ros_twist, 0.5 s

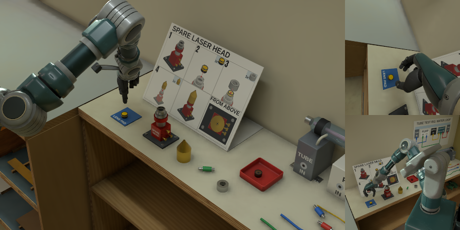R 588 -255 100, 0 0 -100, 93 36 0, 38, tips 15 20 124, 24 73 125, 6 74 126, -10 41 66, -22 39 59. Base. Camera -966 -790 1222, 78 18 -59, 24 -97 1

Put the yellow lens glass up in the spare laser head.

twist: {linear: {x: 0.004, y: 0.011, z: -0.086}, angular: {x: 0.00, y: 0.00, z: 0.02}}
gripper: {position: 0.038}
thumb: {thumb_x: 0.000, thumb_y: 0.000, thumb_z: 0.000}
index: {index_x: 0.000, index_y: 0.000, index_z: 0.000}
middle: {middle_x: 0.000, middle_y: 0.000, middle_z: 0.000}
ring: {ring_x: 0.000, ring_y: 0.000, ring_z: 0.000}
little: {little_x: 0.000, little_y: 0.000, little_z: 0.000}
cmd_vel: {linear: {x: 0.000, y: 0.000}, angular: {z: 0.000}}
